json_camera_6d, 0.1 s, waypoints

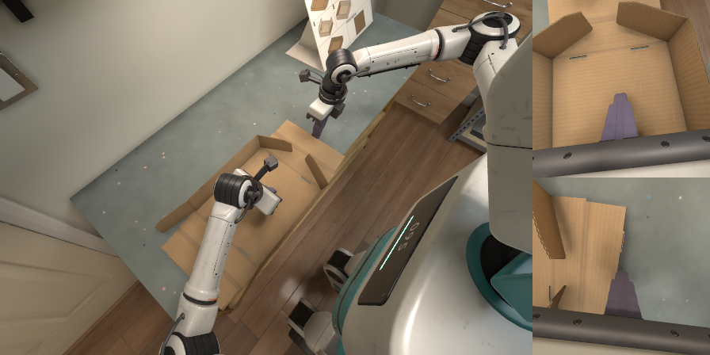R 164 -139 810, -5 47 88, 65 -65 39, 0. L 15 44 729, 31 7 95, 77 57 -30, 0. Base. Camera 688, -1 -46 -89
{"right": {"position": [0.164, -0.139, 0.810], "rotation": [-0.758, -0.591, 0.275, 0.650, -0.653, 0.388], "gripper": 0.000}, "left": {"position": [0.015, 0.044, 0.729], "rotation": [0.561, -0.819, -0.122, 0.767, 0.570, -0.296], "gripper": 0.000}, "base": [0.000, 0.000, 0.000]}

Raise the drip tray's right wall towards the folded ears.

{"right": {"position": [0.148, -0.132, 0.769], "rotation": [-0.745, -0.628, 0.228, 0.638, -0.569, 0.518], "gripper": 0.000}, "left": {"position": [0.017, 0.048, 0.736], "rotation": [0.560, -0.820, -0.119, 0.767, 0.567, -0.300], "gripper": 0.000}, "base": [0.000, 0.000, 0.001]}
